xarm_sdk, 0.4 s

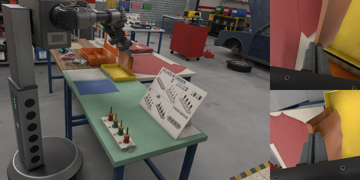R 716 -77 216, 50 -13 -85, -83 20 -52, 2. L 764 117 217, 51 -13 -85, -83 20 -52, 2. Base. Camera -495 -1384 697, 65 64 -41, 73 -67 11
right.set_servo_cartesian([715.7, -77.3, 215.7, -148.7, -0.3, -103.7])
right.set_gripper_position(19)
left.set_servo_cartesian([763.8, 116.9, 216.9, -148.4, -0.2, -103.9])
left.set_gripper_position(19)
base.move(0.0, 0.0, 0.0)

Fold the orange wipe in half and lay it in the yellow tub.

right.set_servo_cartesian([720.0, -75.0, 215.4, -147.9, -0.3, -104.4])
right.set_gripper_position(2)
left.set_servo_cartesian([770.4, 119.2, 217.5, -147.4, 0.2, -104.4])
left.set_gripper_position(15)
